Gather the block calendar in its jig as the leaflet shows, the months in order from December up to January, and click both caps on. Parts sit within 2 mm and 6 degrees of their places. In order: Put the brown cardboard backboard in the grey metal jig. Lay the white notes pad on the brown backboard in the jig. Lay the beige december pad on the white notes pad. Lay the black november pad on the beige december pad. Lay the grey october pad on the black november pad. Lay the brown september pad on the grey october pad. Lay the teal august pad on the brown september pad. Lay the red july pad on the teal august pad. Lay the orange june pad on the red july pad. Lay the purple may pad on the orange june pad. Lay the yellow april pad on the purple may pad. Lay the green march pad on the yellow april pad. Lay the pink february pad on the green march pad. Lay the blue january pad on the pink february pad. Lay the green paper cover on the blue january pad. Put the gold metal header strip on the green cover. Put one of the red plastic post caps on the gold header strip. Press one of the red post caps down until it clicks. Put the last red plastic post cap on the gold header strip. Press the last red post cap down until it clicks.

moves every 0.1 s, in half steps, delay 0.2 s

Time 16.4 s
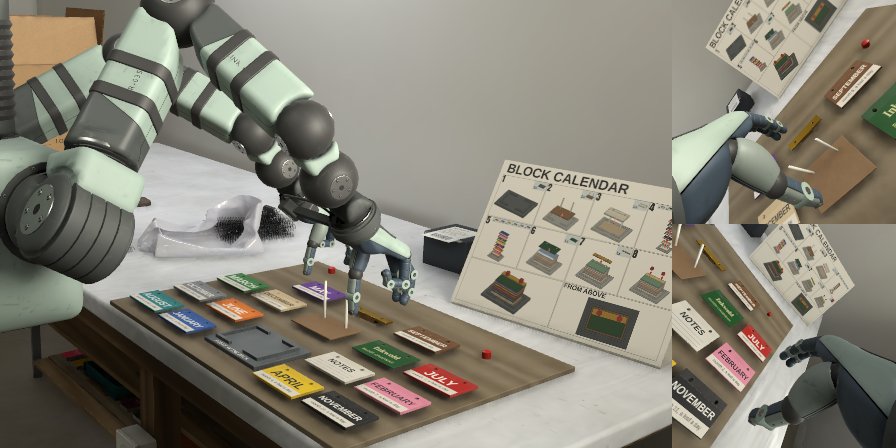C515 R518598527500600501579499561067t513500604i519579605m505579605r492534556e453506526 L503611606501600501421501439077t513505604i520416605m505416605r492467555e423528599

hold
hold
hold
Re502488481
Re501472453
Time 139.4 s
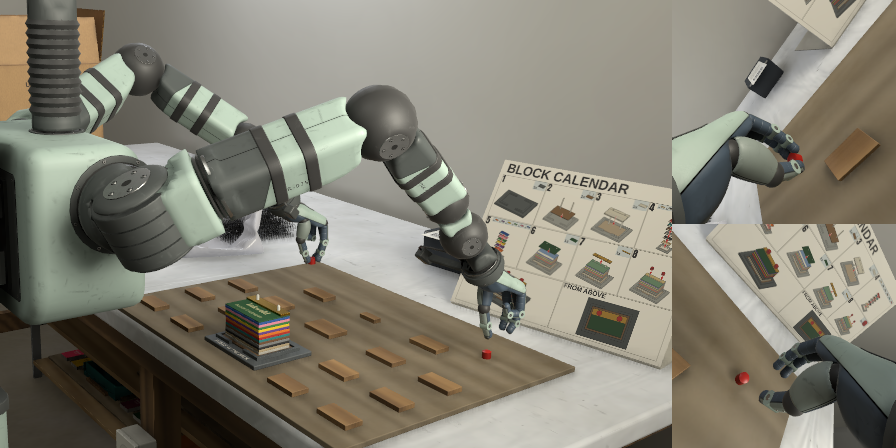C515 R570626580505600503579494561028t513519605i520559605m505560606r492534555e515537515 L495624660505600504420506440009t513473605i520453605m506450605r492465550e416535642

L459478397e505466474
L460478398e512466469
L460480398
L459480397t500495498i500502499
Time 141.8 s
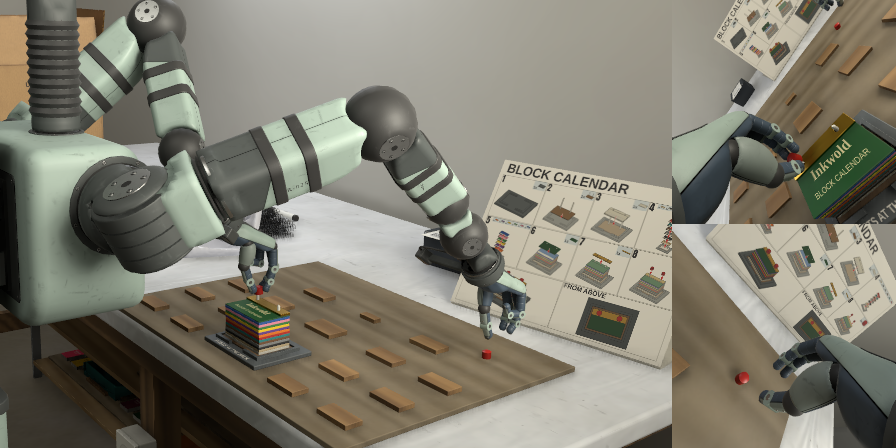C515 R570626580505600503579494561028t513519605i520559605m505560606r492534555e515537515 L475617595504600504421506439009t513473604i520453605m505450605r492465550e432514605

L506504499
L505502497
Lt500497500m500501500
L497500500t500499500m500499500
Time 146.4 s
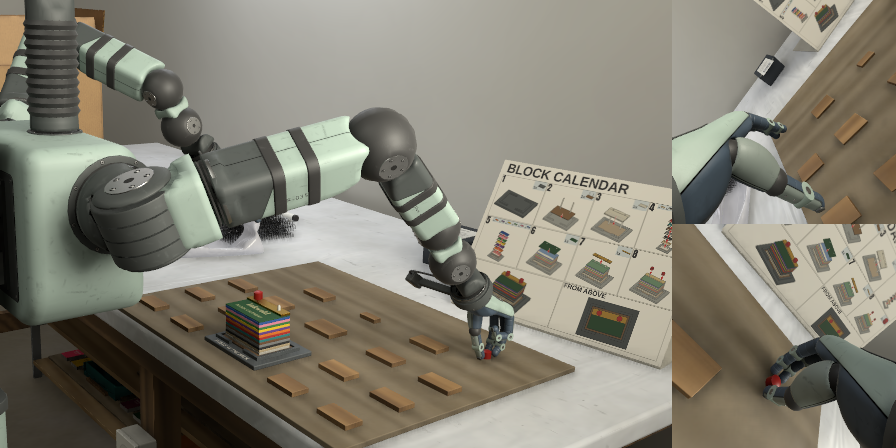C515 R567637584505600505579493561013t512526605i520552605m505551606r492534555e516545520 L460602644501600500421500439081t513509604i520414605m505412605r492466555e379521643

R500502497t501506498i499498499m500497498
Rt501511497i499498498m500494498r500500498
L500498497
Rm500496499r500500497
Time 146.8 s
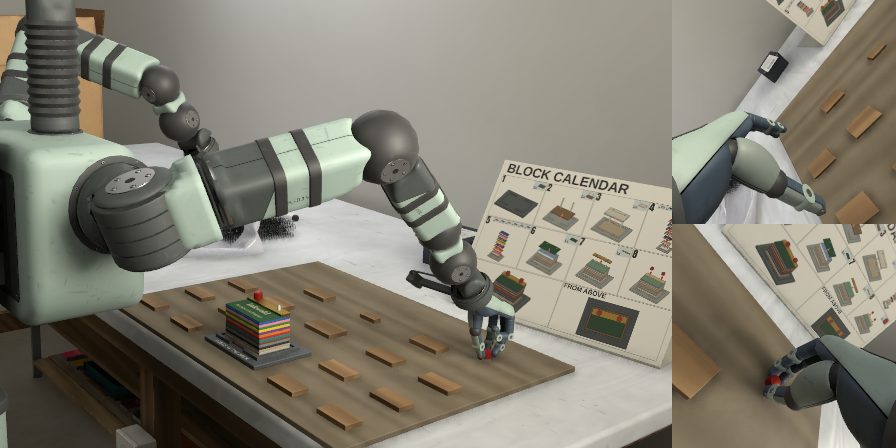C515 R567637584505600505579493561009t513527605i521548606m505549605r492534555e516545519 L458601650500600500421500439081t513511603i520415605m505410606r492466555e376523643

Ri499497499
hold
Rt500509497r500500498 L501498498
L502498497
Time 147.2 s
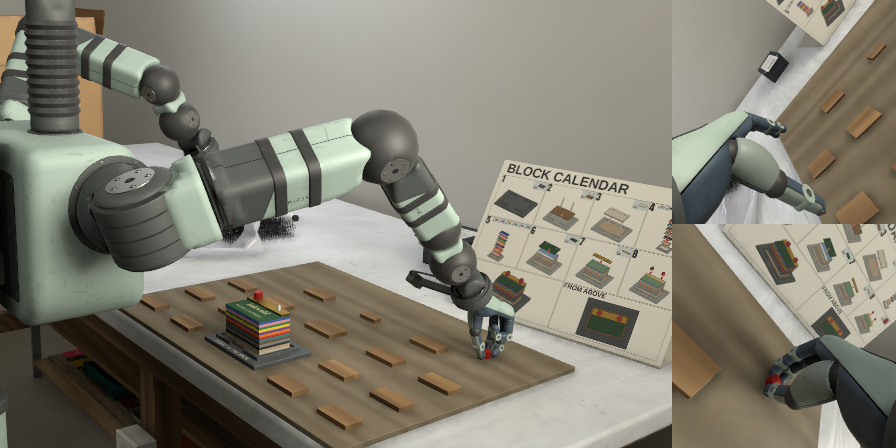C515 R567637584505600505579493561008t513528605i520549605m505548606r492534553e516545519 L458601650500600500421500439081t513511603i520415605m505410606r492466555e376522643

hold
Rr500501498
hold
hold
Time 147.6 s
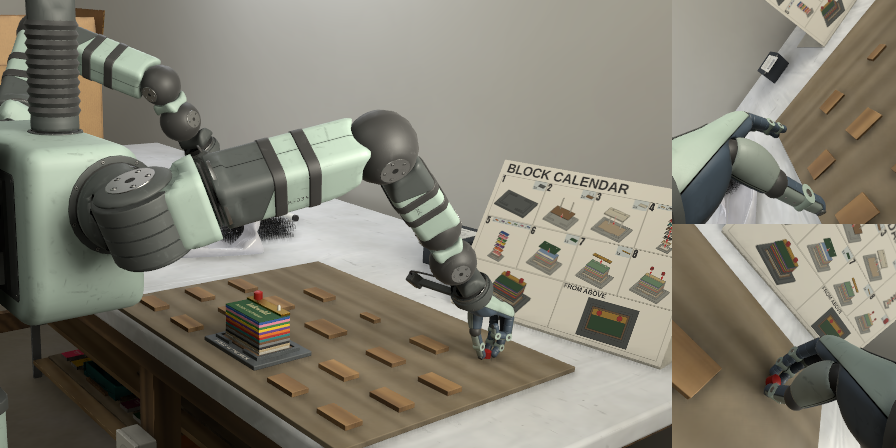C515 R567637584505600505579493561008t513528605i520549605m505548606r492534551e516545519 L458601650500600500421500439081t513511603i520415605m505410606r492466555e377522643

R494478498
R487456497
R455446495
R421454494
R402462495
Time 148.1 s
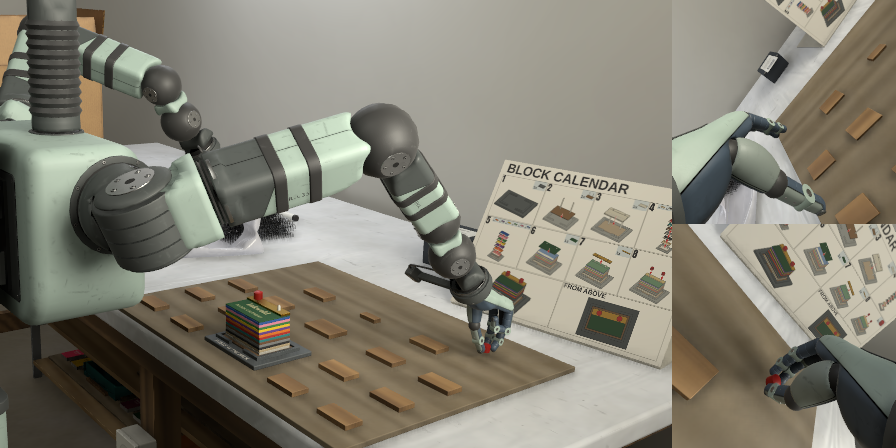C515 R567635584505600505579493561008t513528605i520549605m505548606r492535549e516542518 L458601650500600500421500439081t513511603i520415605m505410606r492466555e377522643

R395468494t499508498
R395472494
R395474494
R397474493
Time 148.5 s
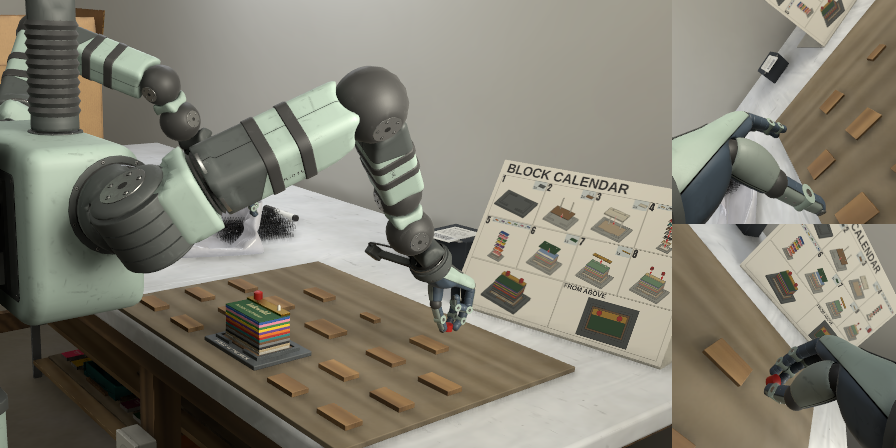C515 R548625583505600505579493561008t513529605i520549605m505548606r492535549e511531515 L458601650500600500421500439081t513511603i520415605m505410606r492466555e377522643

R395474491e471464518
R394474493e466464524
R398474494e457464535
R395478494e447464545
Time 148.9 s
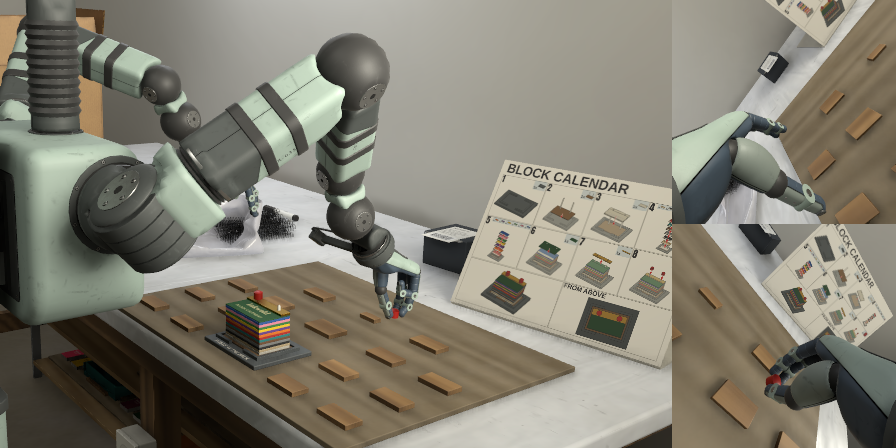C515 R526620582505600505579493561008t512528605i520549605m505549606r492535549e505522517 L458601650500600500421500439081t513511603i520415605m505410606r492466555e377522643

R395484494e441468553
R397492493500502500500e433474559
R401496494e428478563
R421498494e437486552
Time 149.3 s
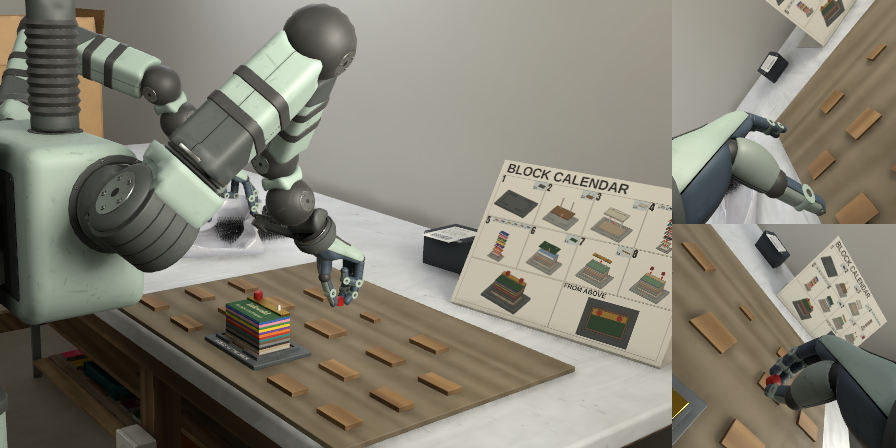C515 R507615581505600505579493561008t512528605i520549605m505549606r492535549e495514525 L458601650500600500421500439081t513511603i520415605m505410606r492466555e377522643

R442500496e453492537
R471500495
R491500495
hold
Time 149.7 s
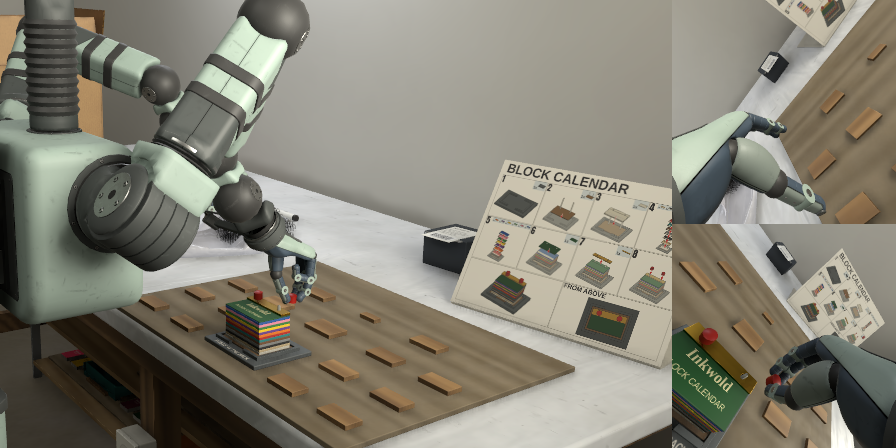C515 R487615580505600505579493561008t512528605i520549605m505549606r492535549e481510536 L458601650500600500421500439081t513511603i520415605m505410606r492466555e377522643

hold
R490500513
R480502525
R482506524
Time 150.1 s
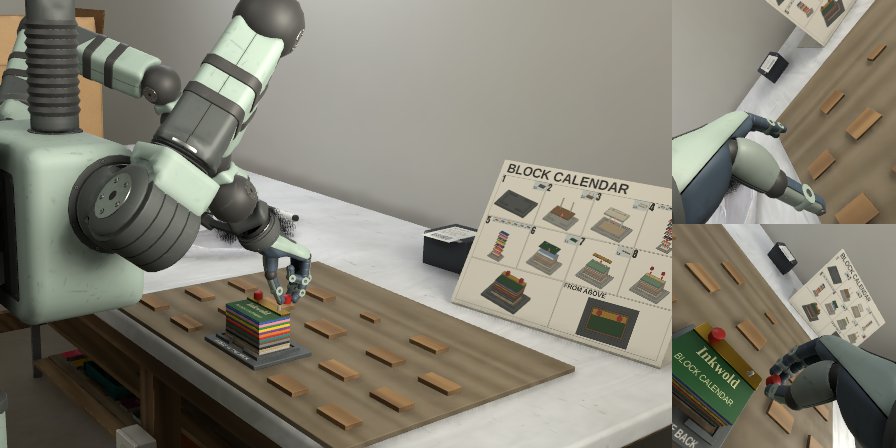C515 R486615580504600505579493561008t512528605i520549605m505549606r492535549e480510537 L458601650500600500421500439081t513511603i520415605m505410606r492466555e377522643

R487508513
R495506503
R498506499
R500508497
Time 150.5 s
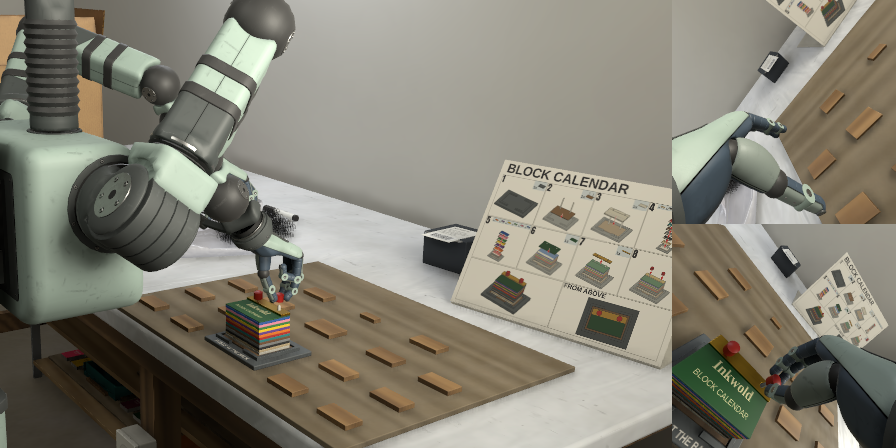C515 R483616585504600505579493561008t512528605i520549605m505549606r492535549e477511541 L458601650500600500421500439081t513511603i520415605m505410606r492466555e377522643

R500510497
R502508497
R507508495
R508506493
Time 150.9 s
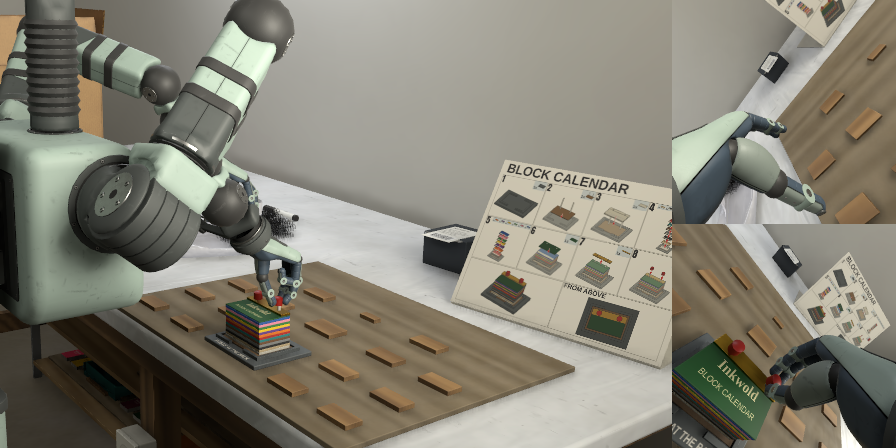C515 R482618585504600505579493561008t512529605i520549605m505548606r492535549e477512543 L458601650500600500421500439081t513511603i520415605m505410606r492466555e377522643

R507502495t500506498
R500498497t500502500i500499500m500499500
R496498499t500499500i500501500m500501500
R496500499
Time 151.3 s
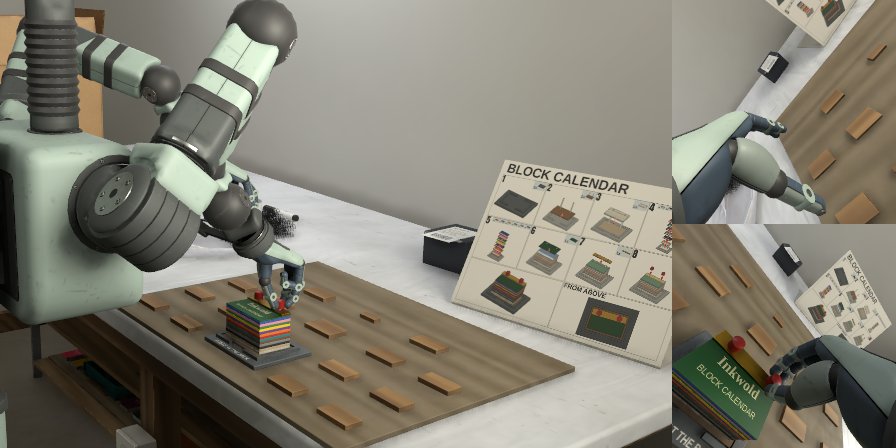C515 R483619584504600505579493561008t512529605i520549605m505548606r492535549e478513543 L458601650500600500421500439081t513511603i520415605m505410606r492466555e377522643

Ri500502500m500501500
Rt500499500m500501500
Rt500497500i500503500m500504500
Rt500494499i500506500m500508499r500499502
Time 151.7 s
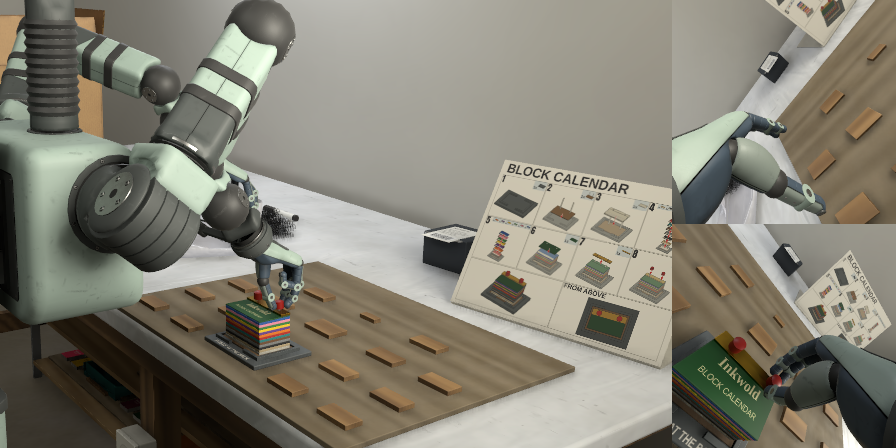C515 R483619585504600505579493561011t512527605i520550605m505549606r492535549e477513544 L458601650500600500421500439081t513511603i520415605m505410606r492466555e377522643

Rt501496499i500505500m500506499r500499504
Ri500503500r500499505
R500496497t501500500
R500488497r500500502
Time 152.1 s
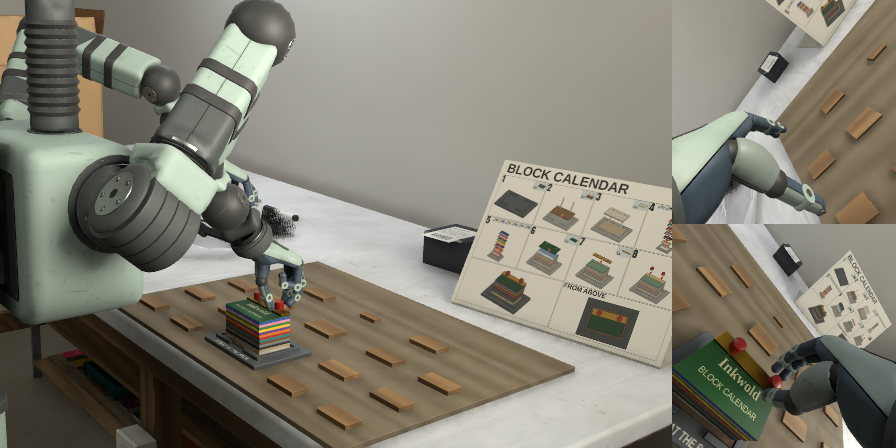C515 R483619585504600505579493561019t512523605i520554605m505554605r492534550e477513544 L458601650500600500421500439081t513511603i520415605m505410606r492466555e377522643

R500480497r500500501
R504476501r500500501
R509480505
R515488510
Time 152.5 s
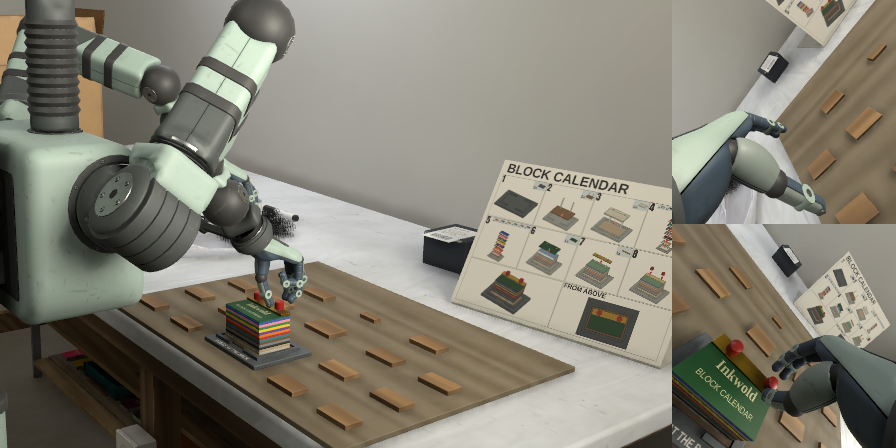C515 R483617585504600505579493561022t512522604i520556605m505556605r492534555e477512542 L458601650500600500421500439081t513511603i520415605m505410606r492466555e377522643

R517498511
R511506506
R503508500
R500508497
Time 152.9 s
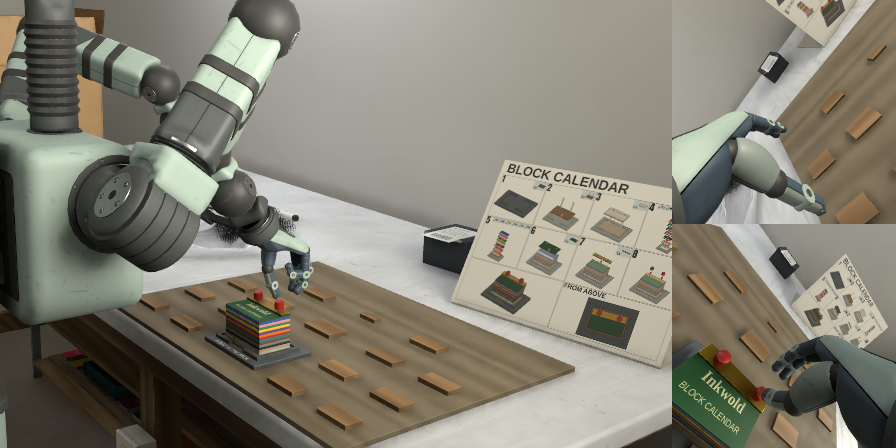C515 R486615587504600505579493561022t512522604i520556605m505556605r492534555e479511539 L458601650500600500421500439081t513511603i520415605m505410606r492466555e377522643

R500508497
R500510497
R500514497
hold
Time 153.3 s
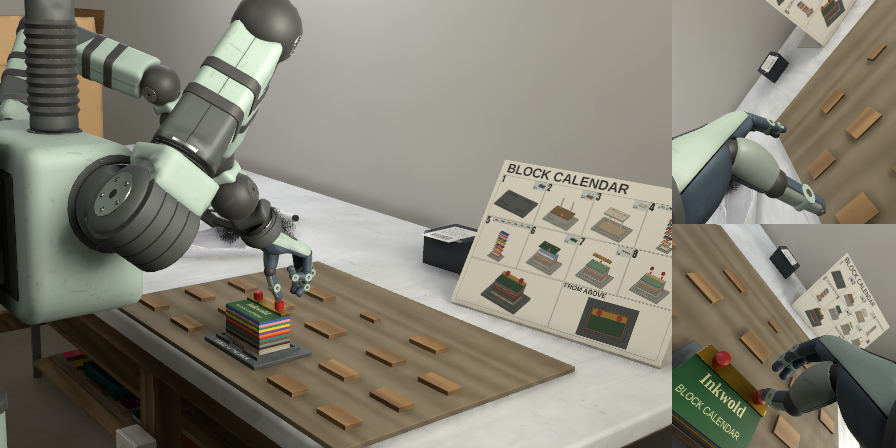C515 R486616587504600505579493561021t513522604i520556605m505556605r492534555e480512540 L458601650500600500421500439081t513511603i520415605m505410606r492466555e377522643

hold
R511490489t501495501i500504500m500504500
R527470478t501490501i500508500m500507500
R552462459499500502500t500488500i500510500m500510500e546480422
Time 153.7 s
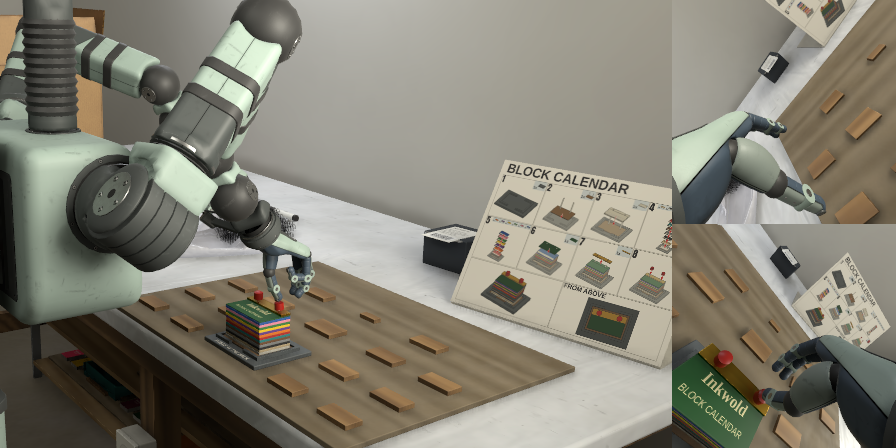C515 R486616587504600505579493561021t512523604i520556605m505556605r492534555e480512540 L458601650500600500421500439081t513511603i520415605m505410606r492466555e377522643

R573466443t500489500i500511500m500511500e569490396
R586472433498500503500t500489500i500511500m500512500
R589474432498500503500t500489500i500512500m500512500
R589474432498500503500t500489500i500512500m500512500
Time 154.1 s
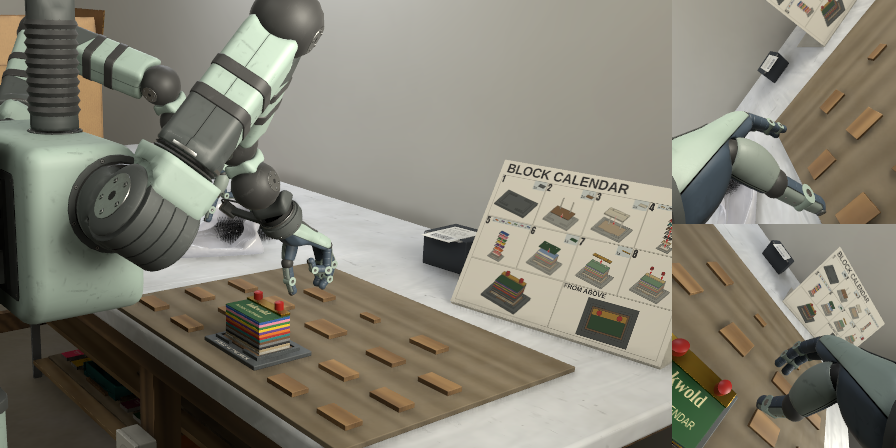C515 R496610580504600504579495561042t513512605i520566605m505566605r492534555e488509525 L458601650500600500421500439081t513511603i520415605m505410606r492466555e377522643

R586476435498500503500t500488500i500510500m500511500
R586476435498498503500t500489499i500508500m500511500
R581478439496498502500t500491498i500506499m500509500
R567482451i500506499
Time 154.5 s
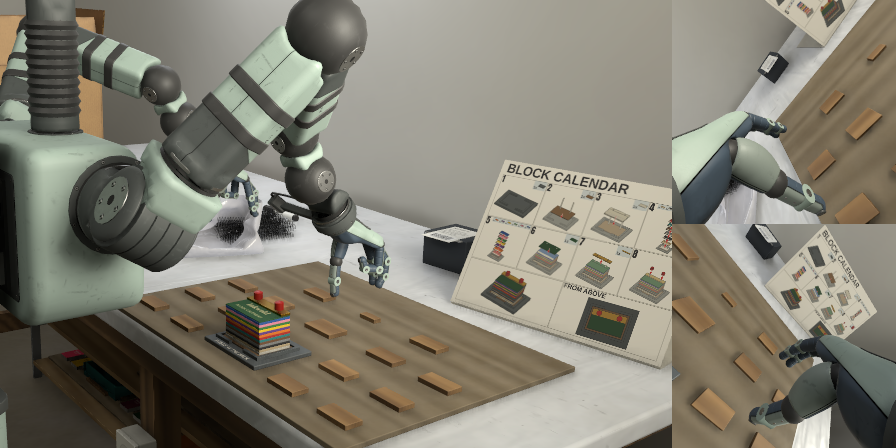C515 R515605566501600502579498561070t513498605i520581606m505580605r492534555e499512499 L458601650500600500421500439081t513511603i520415605m505410606r492466555e377522643

R548486464497500500500t500497499e508524451
R523492480e507516475
R506496492e503504492
hold
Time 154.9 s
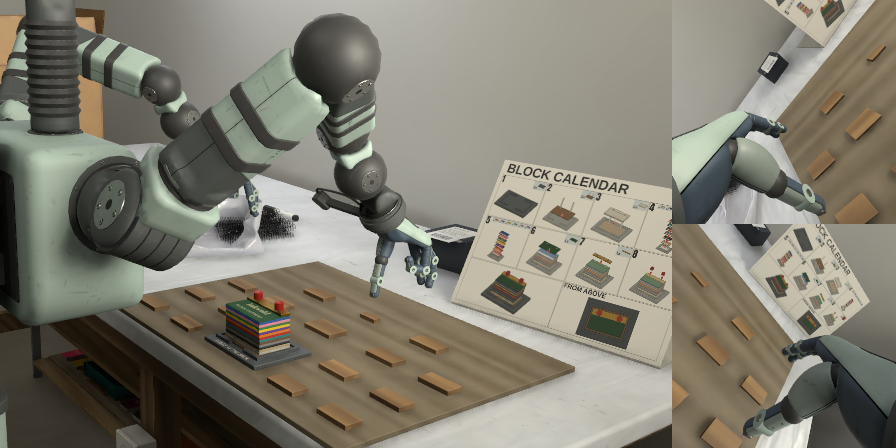C515 R530601556500600500579500561081t513490603i520589604m505589605r492534555e501517481 L458601650500600500421500439081t513511603i520415605m505410606r492466555e377522643

hold
hold
hold
R499498502
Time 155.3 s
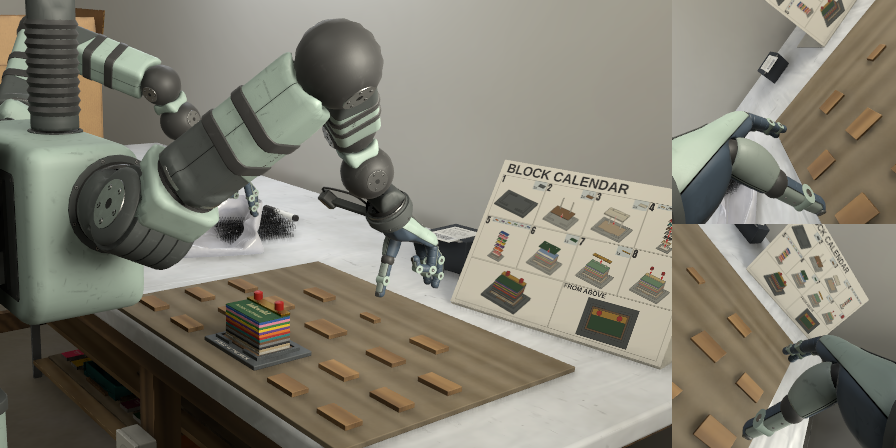C515 R531601555500600500579500561081t513489603i520589604m505589605r492534555e502518480 L458601650500600500421500439081t513511603i520415605m505410606r492466555e377522643

hold
hold
hold
hold
hold
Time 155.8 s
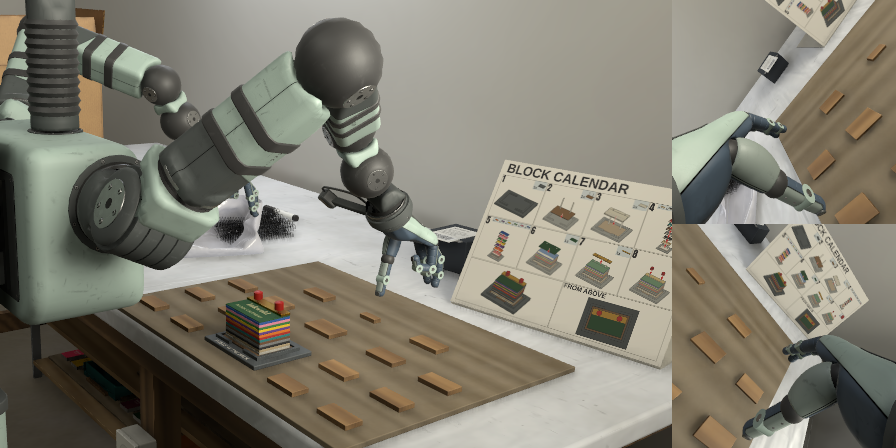C515 R531601555500600500579500561081t513489603i520589604m505589605r492534555e502518481 L458601650500600500421500439081t513511603i520415605m505410606r492466555e377522643

hold
hold
hold
hold
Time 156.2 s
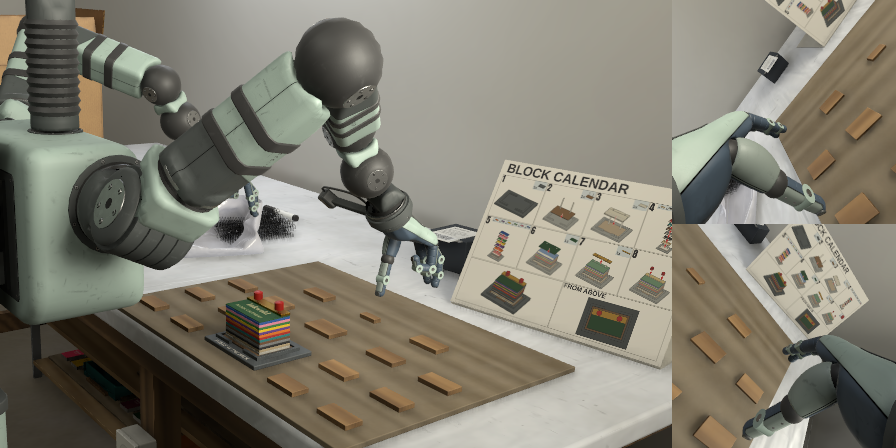C515 R531601555500600500579500561081t513489603i520589604m505589605r492534555e502518481 L458601650500600500421500439081t513511603i520415605m505410606r492466555e377522643

hold
hold
hold
hold
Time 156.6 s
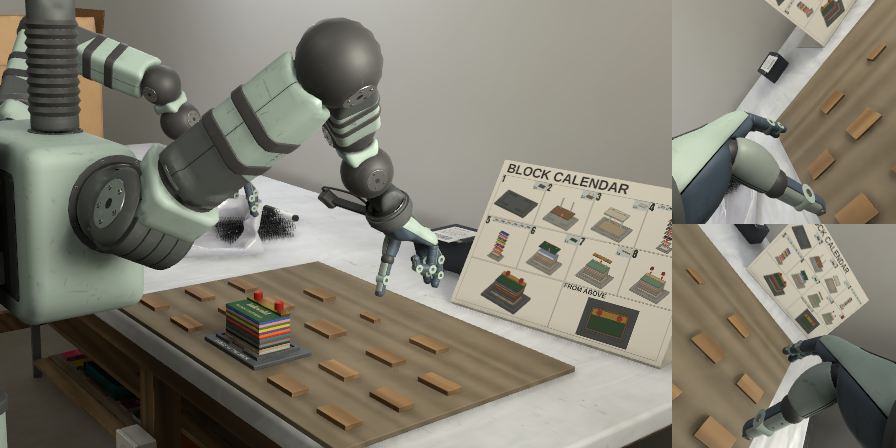C515 R531601555500600500579500561081t513489603i520589604m505589605r492534555e502518481 L458601650500600500421500439081t513511603i520415605m505410606r492466555e377522643

done
